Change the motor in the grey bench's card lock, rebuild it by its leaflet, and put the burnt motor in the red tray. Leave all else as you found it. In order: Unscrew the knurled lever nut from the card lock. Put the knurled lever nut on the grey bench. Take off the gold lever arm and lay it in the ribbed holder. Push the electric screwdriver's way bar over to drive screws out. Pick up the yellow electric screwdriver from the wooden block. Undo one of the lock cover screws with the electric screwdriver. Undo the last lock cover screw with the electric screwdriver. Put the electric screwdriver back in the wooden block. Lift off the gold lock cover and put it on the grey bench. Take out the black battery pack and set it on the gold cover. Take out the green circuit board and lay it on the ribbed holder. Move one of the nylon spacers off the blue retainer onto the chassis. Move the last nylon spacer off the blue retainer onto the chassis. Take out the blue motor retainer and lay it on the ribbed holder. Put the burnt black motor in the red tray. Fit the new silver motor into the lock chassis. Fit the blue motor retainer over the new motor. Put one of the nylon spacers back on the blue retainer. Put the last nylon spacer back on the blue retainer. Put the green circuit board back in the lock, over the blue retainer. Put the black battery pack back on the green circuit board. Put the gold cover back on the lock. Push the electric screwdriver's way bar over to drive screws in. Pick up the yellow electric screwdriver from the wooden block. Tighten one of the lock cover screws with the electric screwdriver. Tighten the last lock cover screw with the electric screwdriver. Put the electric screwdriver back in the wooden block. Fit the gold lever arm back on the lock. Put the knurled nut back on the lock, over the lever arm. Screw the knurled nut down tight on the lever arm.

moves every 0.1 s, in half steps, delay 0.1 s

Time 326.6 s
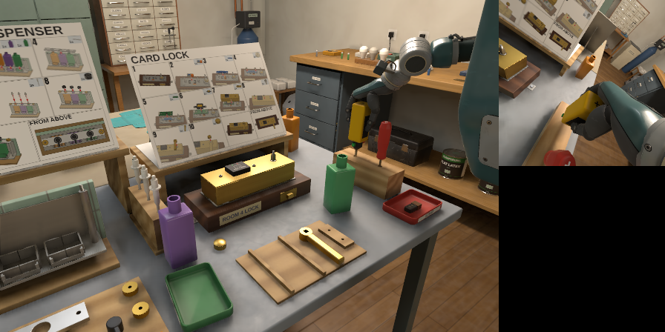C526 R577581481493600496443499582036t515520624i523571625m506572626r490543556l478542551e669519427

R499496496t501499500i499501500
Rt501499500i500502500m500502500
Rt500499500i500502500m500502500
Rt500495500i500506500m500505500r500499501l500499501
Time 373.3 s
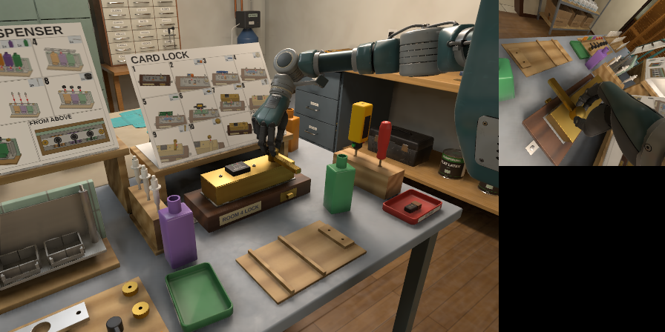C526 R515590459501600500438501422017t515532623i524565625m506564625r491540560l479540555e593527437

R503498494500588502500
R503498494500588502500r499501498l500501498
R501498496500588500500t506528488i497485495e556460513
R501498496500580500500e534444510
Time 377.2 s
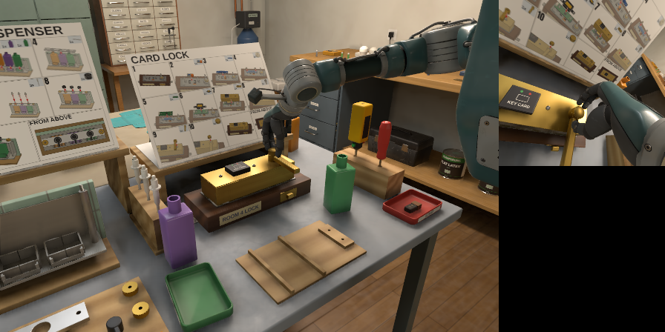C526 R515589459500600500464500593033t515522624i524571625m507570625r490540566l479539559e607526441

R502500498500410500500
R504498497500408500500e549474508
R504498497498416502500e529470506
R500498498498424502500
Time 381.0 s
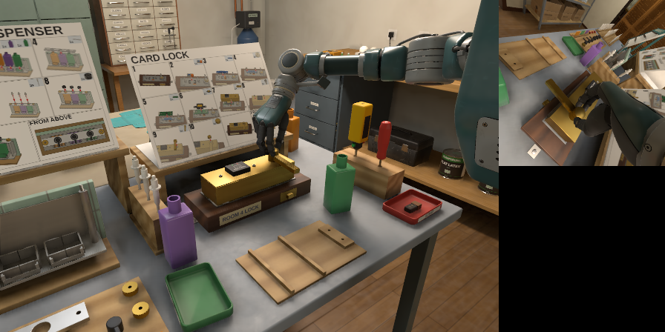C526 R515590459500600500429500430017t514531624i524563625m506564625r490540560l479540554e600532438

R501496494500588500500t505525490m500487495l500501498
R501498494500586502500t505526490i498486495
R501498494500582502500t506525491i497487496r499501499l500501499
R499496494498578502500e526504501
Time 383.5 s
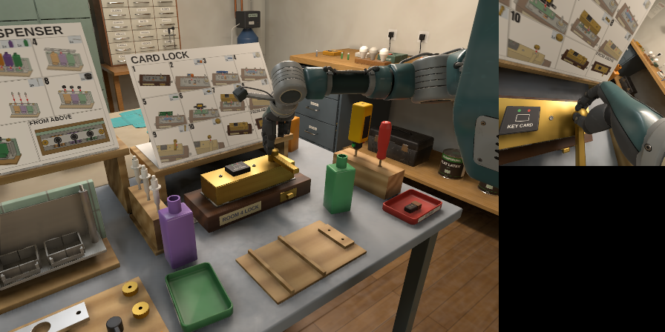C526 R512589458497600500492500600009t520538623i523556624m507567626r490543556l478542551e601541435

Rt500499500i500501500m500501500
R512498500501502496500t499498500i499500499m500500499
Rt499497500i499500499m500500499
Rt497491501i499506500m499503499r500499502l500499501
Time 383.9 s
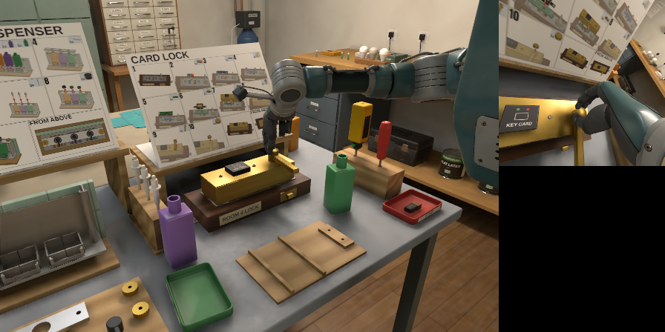C526 R513589457499600500493500600015t521536623i524560624m507571627r490543556l478542551e601541435

Rt495486501i500511500m499506498r500498504
Rt495487501i499512501m499505499r500497505l501498505
Rt497493501i499510501m500500499r500499506l501499504
Ri500503500m500497500
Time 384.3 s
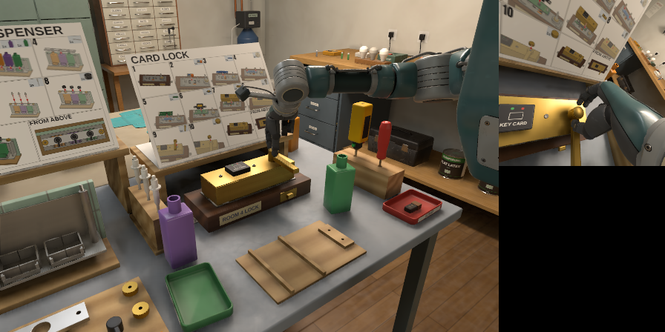C526 R515589458500600500494500600036t516522624i524572625m506576625r490541560l478540554e601541435

Rt499500500i500499500r500501503l501499503
Rt499500500r500500502
Rr500500502l500499502
R500496498l500500502
R500488498r500499501
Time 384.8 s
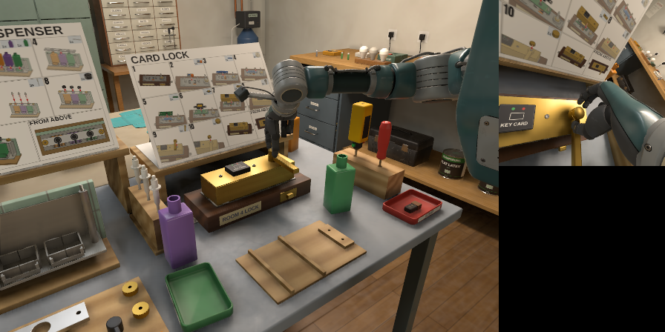C526 R515589458500600500493500600036t515521624i524573625m506573625r490541565l479539558e601541435

R500478498r500499501
R501474496
R499476496
R500486498
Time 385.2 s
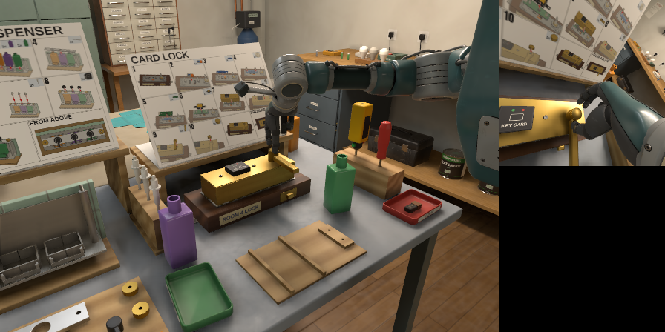C526 R515586458500600500493500600036t515521624i523573625m506573625r490540566l479539559e601540436

hold
hold
R499494496
R499474496
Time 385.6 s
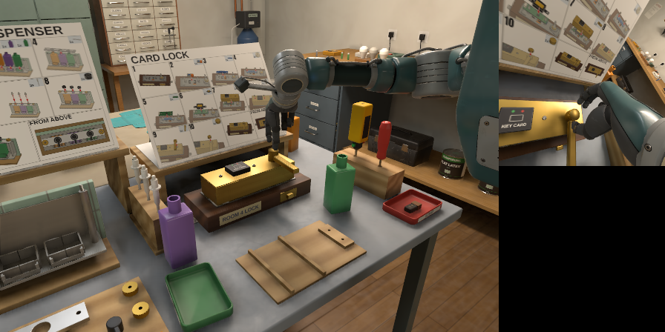C526 R515584458500600500493500600036t515521624i523573625m506573625r490540566l479539559e601539436

R501448496
R505418491e498460512
R510400483e498452514
R520400467e504456514
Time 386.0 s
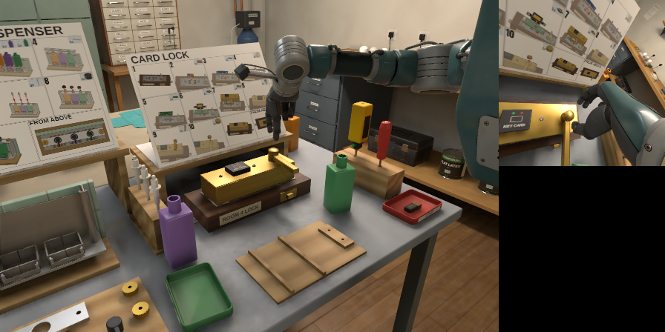C526 R515575457500600500493500600036t515521624i523572625m506573625r490540566l479539559e601535437

R530418454e509468511
R528454454e511474509
R521490463e515478508
R511508478e511488505
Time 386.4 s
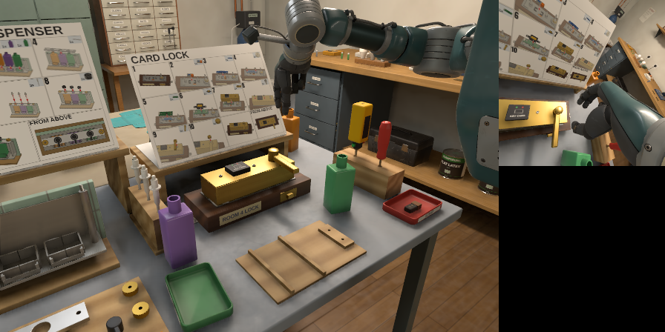C526 R520558450499600500493500600036t515521624i523572625m506573625r490540566l479539559e603527440

hold
R499502496
hold
hold
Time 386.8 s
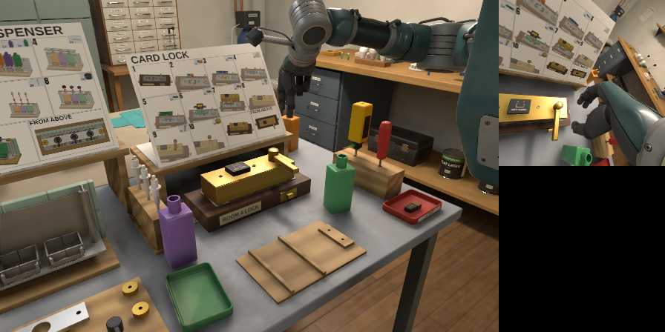C526 R522559448500600500493500600036t515521624i523572625m506573625r490540566l479539559e604526440

hold
hold
hold
hold
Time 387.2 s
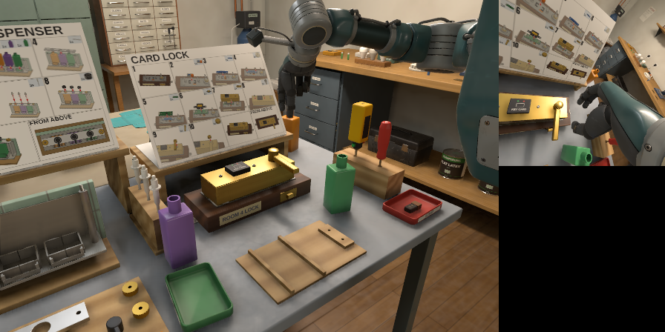C526 R522559448500600500493500600036t515521624i523572625m506573625r490540566l479539559e604526440

hold
hold
hold
hold
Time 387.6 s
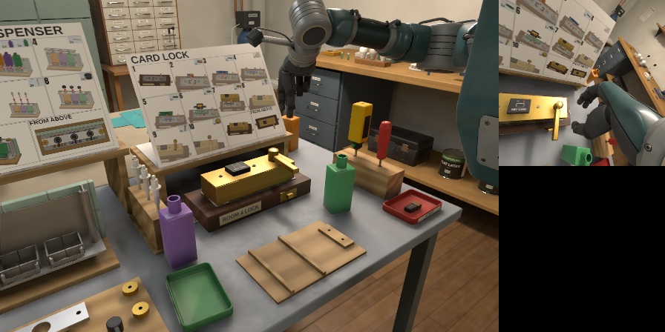C526 R522559448500600500493500600036t515521624i523572625m506573625r490540566l479539559e604526440

done
